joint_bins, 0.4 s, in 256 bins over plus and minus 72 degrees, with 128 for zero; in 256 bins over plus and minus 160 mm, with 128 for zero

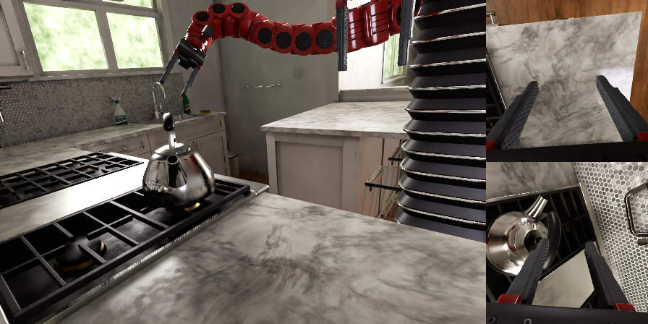R joints 20 26 29 9 62 -35 59, 619 -590 324, 73 17 -66, 66 -42 62, 50. L joints 15 38 -29 3 -159 38 -131, 583 -115 334, 0 0 -100, 0 100 0, 80. Torso joints 852. Camera 1079 20 326, -72 -62 -29, -63 77 -9

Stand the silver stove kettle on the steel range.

done
